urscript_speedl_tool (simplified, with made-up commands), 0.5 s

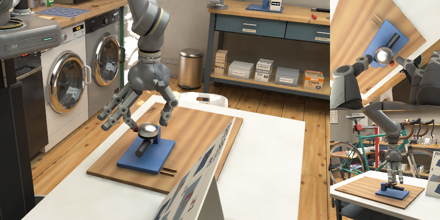R -28 491 999, 0 100 0, -96 0 -29, 65, tips 0 -47 175, 30 122 159, 0 41 178, -30 124 158. Camera 1478, 2 42 91, 100 -4 0

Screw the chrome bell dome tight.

speedl(in_tool([0.003, -0.002, 0.000, 0.00, -0.01, -2.01]), a=5)
rq_move(148)
set_thumb([0.000, 0.002, 0.002])
set_index([0.000, 0.003, -0.001])
set_middle([0.000, 0.000, 0.000])
set_ring([0.000, 0.002, -0.002])
